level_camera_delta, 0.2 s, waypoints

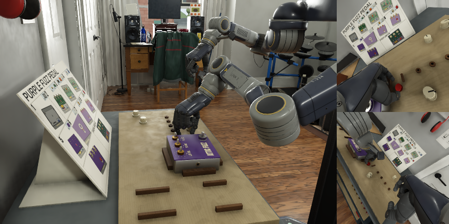R 118 229 1036, -2 100 -2, -82 -3 -57, 18, tips 17 24 106, 17 70 108, 6 44 74, -10 40 66, -21 39 60. L 61 356 794, -3 100 -1, 94 3 35, 19, tips 15 -23 125, 15 -70 126, 6 -43 74, -10 -41 66, -22 -39 60. Base. Camera 405, 0 34 94, 100 -1 0

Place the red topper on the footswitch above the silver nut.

R500500500500500500501t499500500i501500501m500500499r500500500l500500499 L500516500500500500501t500500500i500500500m500500500r500501500l501501500 B499500500
